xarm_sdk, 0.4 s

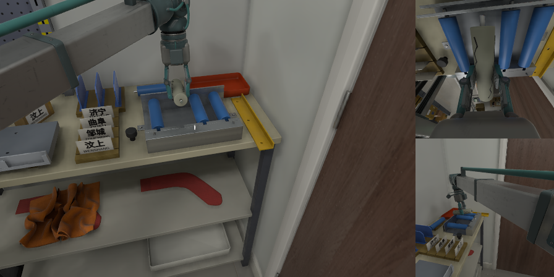R 644 587 118, 0 -15 -99, 100 -4 1, 34. Base. Camera 562 -89 522, 18 74 -65, 97 -23 1
arm.set_servo_cartesian([643.6, 587.0, 118.1, 179.6, 8.7, 87.6])
arm.set_gripper_position(303)
base.move(0.0, 0.0, 0.0)

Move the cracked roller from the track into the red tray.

arm.set_servo_cartesian([675.7, 624.2, 128.5, 178.9, 5.7, 69.6])
arm.set_gripper_position(235)
base.move(0.0, -0.1, 0.0)
